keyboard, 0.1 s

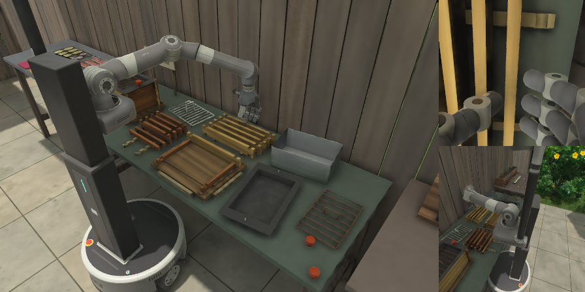R 118 918 1484, 0 100 0, 68 0 74, 21, tips 0 -23 176, 30 22 178, 0 21 178, -30 21 178. Base. Camera 1016, -2 59 80, 100 4 0

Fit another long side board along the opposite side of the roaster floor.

> d1 f6 s1
